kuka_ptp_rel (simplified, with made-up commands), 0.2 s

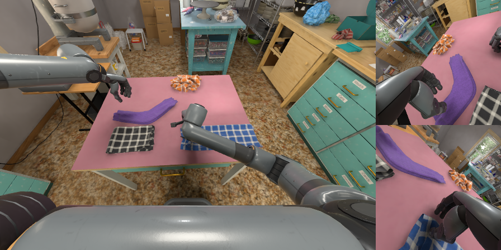R joints 30 27 -56 111 10 -82 57, 516 3 144, -3 -3 -100, 98 21 -4, 33, tips 16 22 124, 26 71 125, 6 72 124, -15 72 121. L joints 110 88 -122 113 94 -38 21, 580 306 289, -14 6 -99, -92 36 15, 29, tips 17 -24 123, 26 -70 125, 6 -70 125, -15 -70 121. Torso joints 635. Base. Head 0 54. Camera 123 0 696, 58 0 -81, 0 -100 0

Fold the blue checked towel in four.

R: PTP_REL {A1 -0.63, A2 -0.18, A3 -0.71, A4 -0.91, A5 -0.91, A6 1.18, A7 0.36}
R: GRIP(32.6)
L: GRIP(29.4)
